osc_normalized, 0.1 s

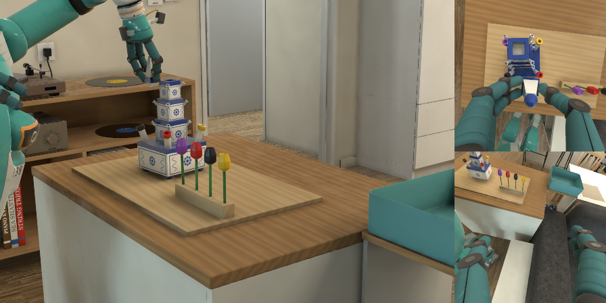R 155 -406 334, 69 31 -66, 56 -79 22, 126, tips 0 -75 146, 12 74 147, -12 74 147. L 453 189 270, 26 12 -96, 44 -90 1, 23, tips 0 21 145, 12 -20 146, -12 -20 146. Base. Camera 292 -1537 537, 19 95 -26, 98 -20 -2

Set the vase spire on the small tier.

[0.000, 0.000, 0.000, 0.000, 0.000, 0.000, -1.00, 0.000, 0.000, 0.000, 0.000, 0.000, 0.000, 0.000, 0.000, 0.000, 0.035, 0.047, 0.016, 0.010, 0.003, 0.020, 0.87, 0.000, 0.000, 0.000, 0.000, 0.000, 0.000, 0.000, 0.000, 0.000, 0.000, 0.000, 0.000]
